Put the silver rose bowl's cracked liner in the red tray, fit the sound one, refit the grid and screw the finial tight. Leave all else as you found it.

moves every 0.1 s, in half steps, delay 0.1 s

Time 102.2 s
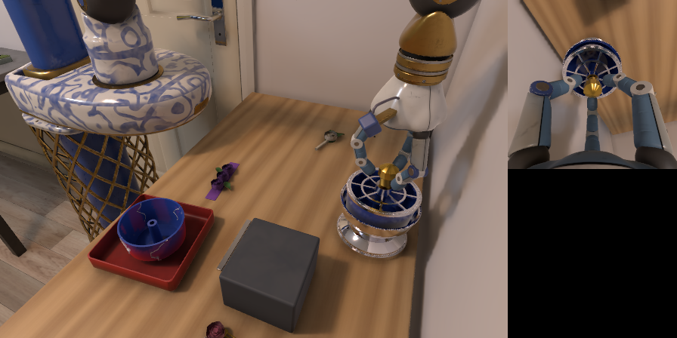C537 R550572346500600500465500594037t500474647i523513646m477513647e480487381

R500500500500474500500
hold
hold
Rt500503500i498499500m503499500
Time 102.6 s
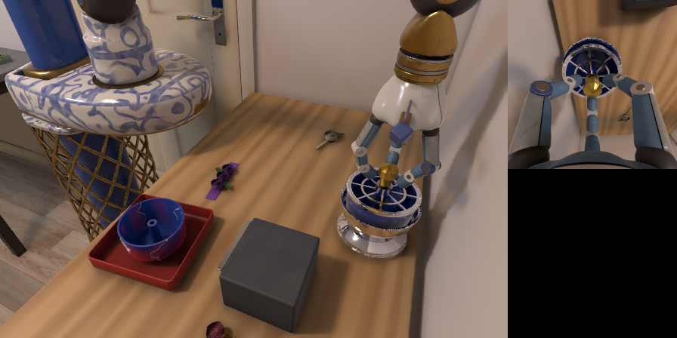C537 R550572346500600500447500585037t500474647i523513646m477513647e480487380

R500502500t500509500i493496500m508496500
Rt500512500i490494500m510494500
R500500500500508500500t500506500i491495500m505497500
R500500500500544500500t500502499i499500500
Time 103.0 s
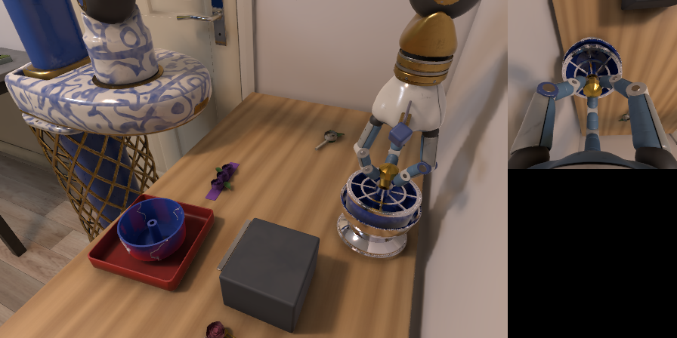C537 R550573346500600500449500586024t500481648i518510648m482511648e480487380

R500502500500584500500t500509495i490494494m512493493
R500502500499606502500t500518491i481489488m521487487
R498502499499608502500t500523488i473485482m527483481
R498500499499608502500i474487483
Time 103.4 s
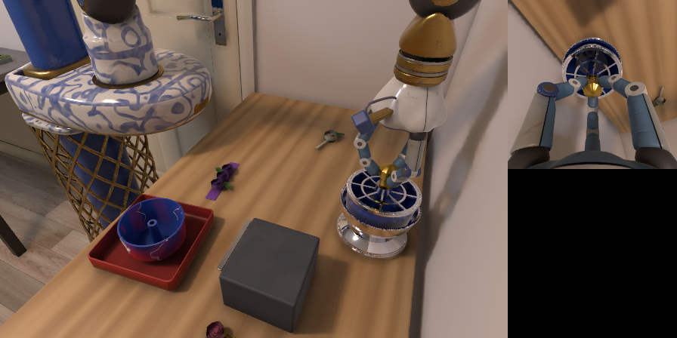C537 R550573346500600500514500599022t500482647i517509646m484511647e482486383

R498500499499610502500m525483482
R500500500499610502500
R500500500500610500500
R500500500500608500500
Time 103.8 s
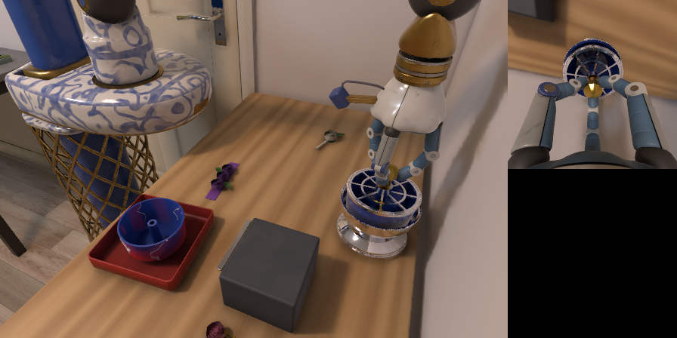C537 R550573346500600500580500559021t500482646i517509646m484511646e484485387

R500500500499608502500
R500500500499610502500
R499500497499610502500
R499498497500610500500
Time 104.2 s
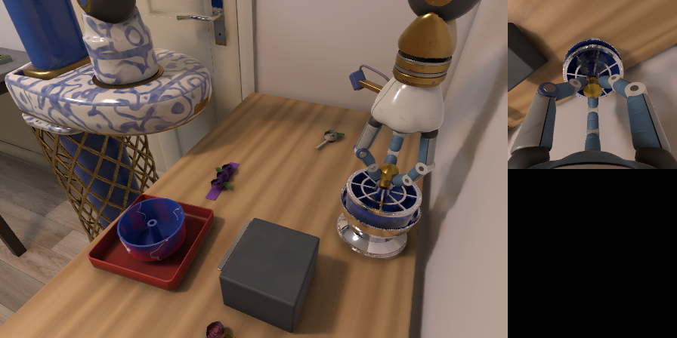C537 R550573346500600500597500476021t500482646i517509646m485511646e487485390

R499498497498610499500i473488483m524482483
R499498497497610501500
R499498497499608502500
R499500497500610500500
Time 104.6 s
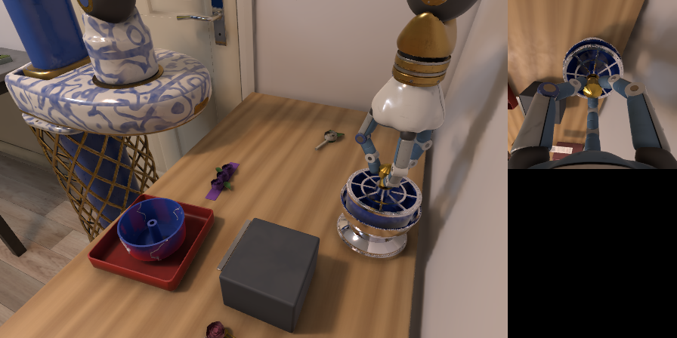C537 R550573347500600500559500419021t500482647i517509646m484510646e489485394

R498498496500610500500
R498498496499610502500
R498498496499602502500
R498498496499566502500
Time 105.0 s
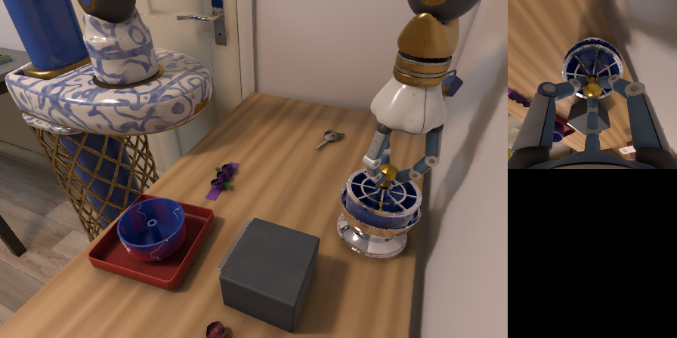C537 R550573347500600500485500401021t500482647i517509646m484510646e492486397

hold
hold
R498498496498500499500
hold
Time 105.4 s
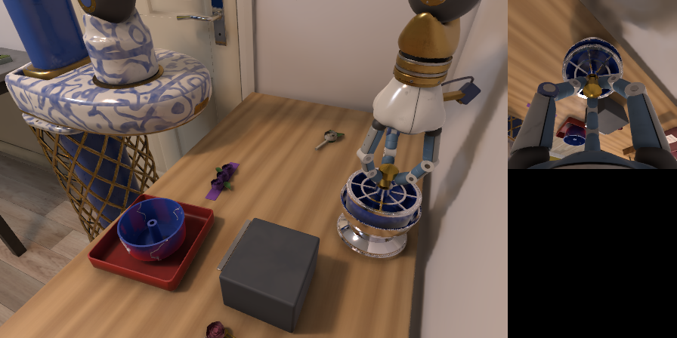C537 R550573347500600500474500403021t500482647i516509646m484509646e492486398

hold
R498496496t500517492i480491489m519486488
R498494496499490502500t500506498i493497497m507495497
R498496496500454500500t500499500i501500500m499500500
